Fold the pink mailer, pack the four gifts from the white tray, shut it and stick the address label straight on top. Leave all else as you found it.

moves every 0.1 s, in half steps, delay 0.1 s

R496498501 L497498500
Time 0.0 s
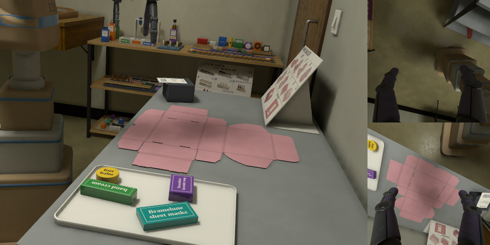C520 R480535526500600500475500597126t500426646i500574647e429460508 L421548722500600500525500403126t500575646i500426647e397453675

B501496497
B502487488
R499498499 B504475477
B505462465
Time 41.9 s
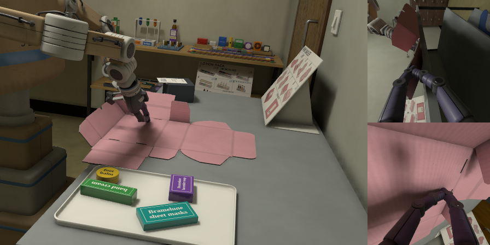C520 R481608537529585543500455589000t500526637i500533656e440532458 L466608591534521408493598520000t500474636i500467656e414546677

L500418473538532511500t500494494
L500422462539534510500
L499430455538532509500t500494495
L501440448537532504500i500511499
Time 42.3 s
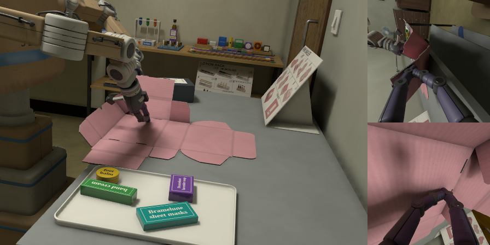C520 R481608537529585543500455589000t500526636i500533656e440532458 L466594585513546412493589546000t500474636i500467656e417535678

Rt500505496 L504450442532532503500
L502462438528528501500t500493494
L499472441523522501500t500495495
Ri500470494 L497484462513512499500t500493494
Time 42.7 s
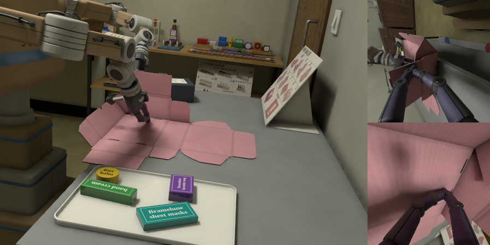C520 R481608537529585544500454589000t500526637i500533656e440532458 L466587573496563422503578563000t500474636i500467656e432535670

L498494491506506500500
L493502534508504500500t500494495
L485506566516508499500t500494495
Ri500470495 L468496565523510498500
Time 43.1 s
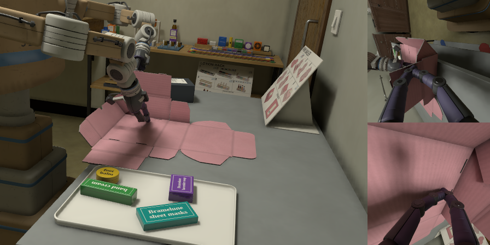C520 R481608537529585544500454589000t500526637i500533656e440532458 L464587579493569427506573568000t500474636i500467656e432533670

R495514494 L452480539526510495500i500511499e488468511
R489488485 L461464481530506488500e535466479
R483456472t500505495 L483456429532502481500
R481434450494502503500i500481498 L510464396526500481500t500494496
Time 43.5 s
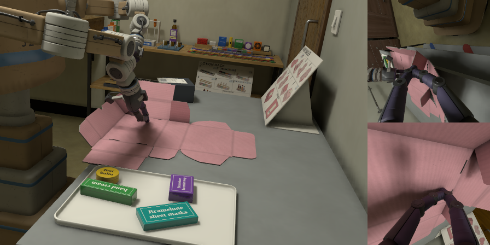C520 R480605535528587541501457590000t500524638i500530656e440530456 L458582578496582443514557581000t500473636i500466656e438527666

R479430427498500507500i500489500 L530482391519498482500
R477440410500500511500i500491500 L542496393511498485500
R477446401501500513500t500507494i500491500 L548502399508498485500t500495495
R473450400501500513500i500489499 L546508400506498486500
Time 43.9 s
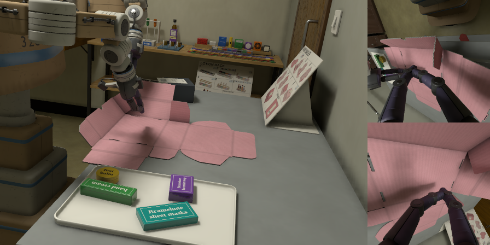C520 R476592518524588541504457590000t500525637i500533657e435522442 L466580557506587451519547586000t500473636i500466656e456523643

R464454400502500514500t500507493i500490500 L545516398506498486500
R446466409504500516500t500508493i500489499e451478423 L535536405505498487500t500495495i500512500e531510398
R427480421504498519500t500507494i500490499 L523556413500498489500e517528416
R414488427504498519500t500508493i500489499 L516570417498500491500e510544423
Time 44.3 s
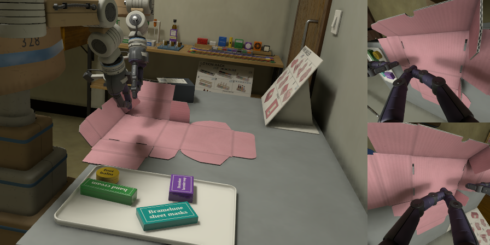C520 R465586499515589543508456589000t500525637i500533657e424518425 L474587537513588455522542588000t500473636i500466656e463525621

R408492433504498519500t500507494 L513578423497500494500i500514498e504552428
R405496433505500520500t500508494i500489499 L511574435497500494500t500494495i500512499
R403500437506500519500t500506496i500487498 L510562449
R404516452504500513500t500506495i500489499 L508546471
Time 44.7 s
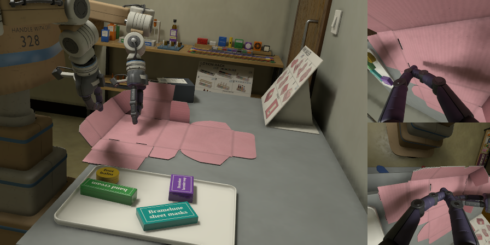C520 R446585485504589546514454588000t500526637i500533656e409519412 L477601523516587454524542588000t500473636i500466656e463534608

R408538468502498509500t500506495i500488499 L505538485
R438566489t500506494i500489499 L503532492499498499500
R472582502500498500500t500506495 L503528494i500512499
R493560507499500499500 L503518497
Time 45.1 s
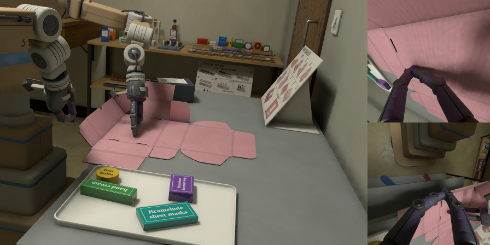C520 R434597482501588547514453587000t500527636i500534656e401526406 L478607519517587453524543587000t500473636i500465656e462538605

L501516501i500515498
R500500500 Li500519498
Li500522498
R507498499499500499500 Li500525497
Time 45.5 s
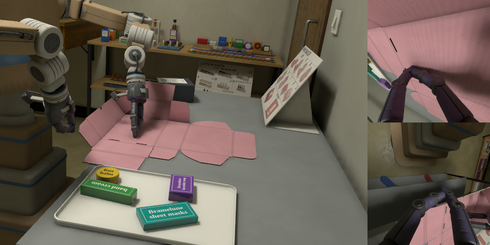C520 R433601482502588547515453587000t500527636i500534656e401528407 L478608519517586451524544586000t500472635i500465655e462539606

R544504495499500493500t500506494i500488500 Li500527496
R583508489499500490500e532498517 Lt500495497i500530496
R590500491499500493500i500488500 Li500532495
R577484497i500486499 Lt500495496i500534494
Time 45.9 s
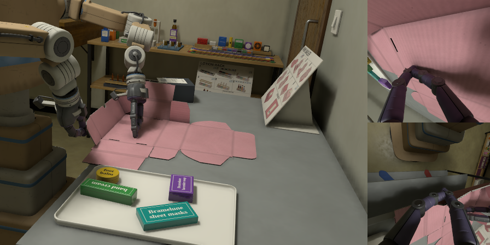C520 R447602480505588547512453588000t500526636i500534656e406528409 L478608519516586451524545586000t500472636i500466656e462539606

R563476515t500506495i500488499
R558476531i500487498 Li500532495
R545480548t500507494i500489499 Lt500495495i500531496
R533486559 Lt500495494
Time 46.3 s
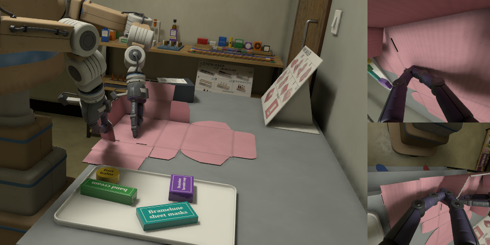C520 R459598485505588546512453588000t500526636i500533656e416526416 L478608519516586451524545586000t500473637i500466656e462539606

R514492566t500505495
R497498568i500489500 Li500530496
R479504560 Li500532495
R467510555 Li500530495
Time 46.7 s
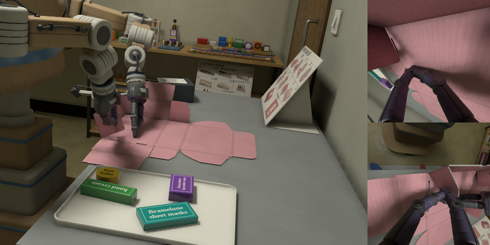C520 R459598498506589546512454588000t500526636i500533656e423527423 L478607519516586451524545586000t500474636i500466656e462539606

R457516545i500487499e509512513 Li500531494
R456518532i500489499e505512509 Lt500493495i500530495
R468512519e500506500
R487504507e501506501
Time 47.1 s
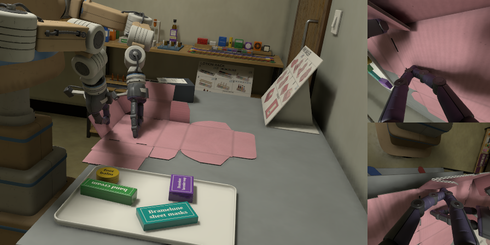C520 R452601505506589546512453588000t500526636i500533656e425529425 L478607519516585451524545586000t500474637i500467656e462539606

R519488488t500506496e499496499 Li500532494
R542478469e493484493 Li500530495
R550478448t500507494i500489499 Lt500494494i500532494
R537484433t500509492 Li500530495
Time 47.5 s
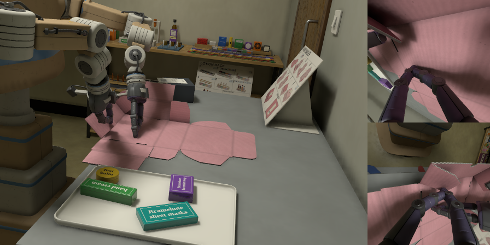C520 R458598499506588546512453588000t500526637i500534656e423527424 L478607519516586451524545586000t500474637i500466656e462538606

R499492428t500506494
R457496433500500503500t500506495 Li500532494
R421498462501500504500 Li500530495
R403498489501500507500
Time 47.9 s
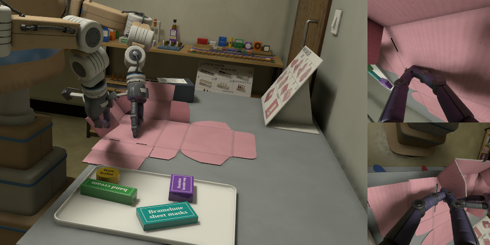C520 R452597487505588547513453587000t500527636i500534656e414526415 L478607519516586451524545586000t500474637i500467656e462538606

R396500512500500508500
R410500529500500508500e489498491 Lt500494495i500532494
R442498561500500508500i500488499 Li500530494
R487498583
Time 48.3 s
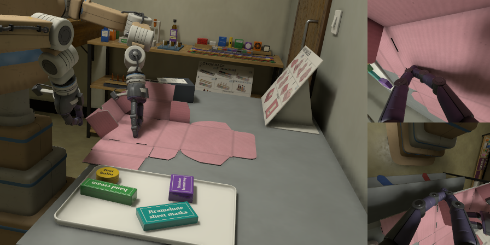C520 R435598493501588547516454587000t500527636i500534656e411527413 L478607519517585451524545586000t500474637i500467656e462539606

R538498565500498494500
R571498527499498484500
R571490500499500487500 Lt500494495i500530495
R550486495
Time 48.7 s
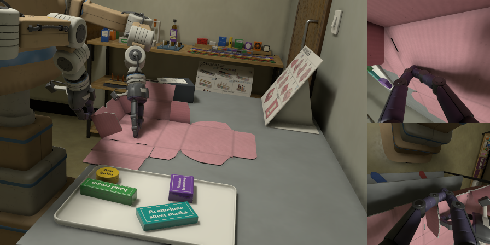C520 R445597501505589546512453588000t500527636i500534656e420527420 L478607519517585451524545586000t500474637i500467656e462539606

R538486494
R531490496 Lt500494494
R520492498500500497500 Li500530496
R503496500t500505496
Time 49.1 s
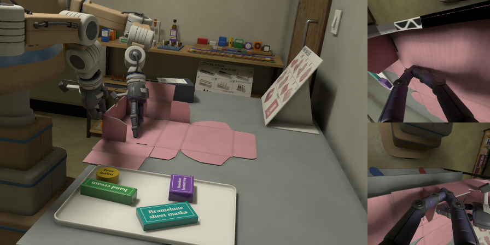C520 R452596499505589546512454588000t500527636i500534656e421526421 L478607519517585451524545586000t500474636i500466656e462539606

R474506505
R450512499500498497500t500506495
R453504461500480489500 Li500531495
R479490419499460479500 Li500530495
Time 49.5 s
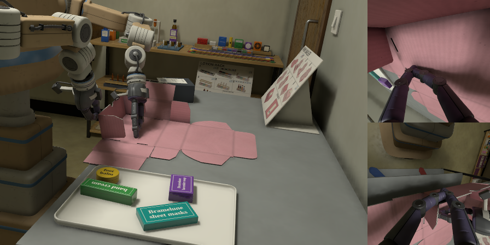C520 R445597497507588546505453588000t500527636i500534656e417527417 L478607519517585451523545586000t500474636i500466657e462539606

R518484404500438467500i500488500e433482451 Lt500493495
R553486413500424459500t500505494e463480474 Li500531494
R578488434498418453500 Lt500494495i500530495
R588490451498416450500i500487499 Lt500493494i500530494
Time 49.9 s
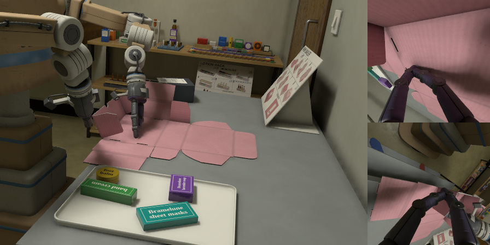C520 R454594479507586550451459577000t500526636i500534656e408524410 L478607518517586451523545586000t500474637i500467656e462539606

R585492474496414449500t500506495i500488499 Li500529495
R578490487495412447500i500488499 Lt500494495i500532494
R569490498494414446500 Lt500494494i500530495
R564488504495414445500t500507495i500489499 Li500532495
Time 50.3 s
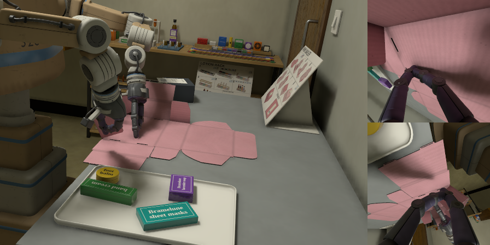C520 R470593475506585552406487532000t500526636i500533656e416521417 L478607519517585451523545586000t500474637i500467656e462539606

R558488507495414445500t500505496 Li500530496
R555488506495416445500t500506495e538472541 Li500530495
R551490505494416443500 Li500531494
R545490502495416442500i500488499 Li500530495
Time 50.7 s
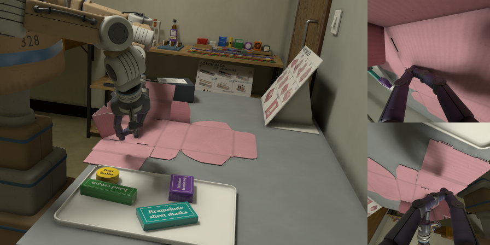C520 R482591476507584554407525473000t500527636i500534656e424516425 L478607519517585451523545586000t500474637i500467656e462539606

R541492500497416443500 Lt500493495
R540496502497416443500t500506496i500488498 Li500531494
R538506500495416442500i500488499 Lt500493494i500530494
R535512500496422446500t500506495 Li500530495
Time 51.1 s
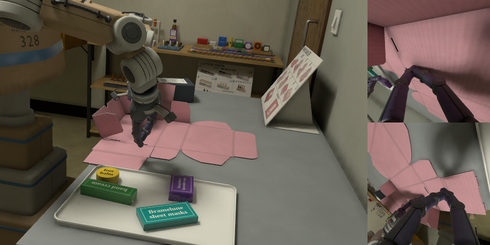C520 R491591476507583556454552428000t500528636i500534655e429514432 L478607519517585451523545586000t500474637i500467656e462539606

R521510499497448465500t500505495 Lt500494494i500530495
R507502502
Rt500505495i500487500 Lt500494495
hold
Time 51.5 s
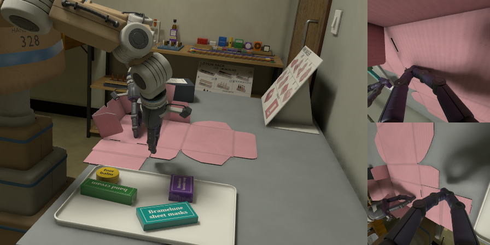C520 R494593476507582556480557420000t500528636i500535656e431515436 L478607519517585451523545586000t500474637i500467656e462539606

hold
Ri500488499
R499498501i500485499 Li500530494
R500498503i500487499
Ri500488499
Li500530495
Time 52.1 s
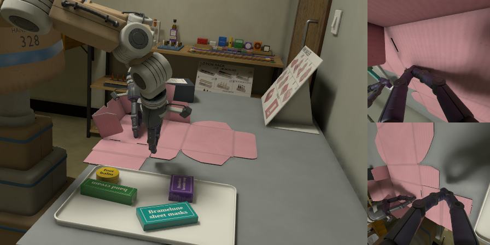C520 R494593476507582556480557420000t500527636i500534656e431515436 L478607518517585451523545586000t500473637i500467656e462539606

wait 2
R500516506t500505496 Lt500494494i500530496
R504534510
R505538514i500488498
R504528519i500488499
